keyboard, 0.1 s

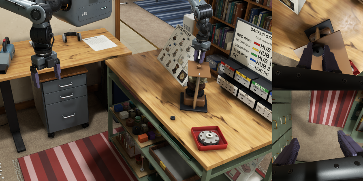R -353 705 1163, 0 100 0, 67 0 74, 94. L 392 840 1660, 0 100 0, 73 0 -68, 26. Base. Camera 1099, 2 54 84, 100 -3 0

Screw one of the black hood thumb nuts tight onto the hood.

L> e13 x26
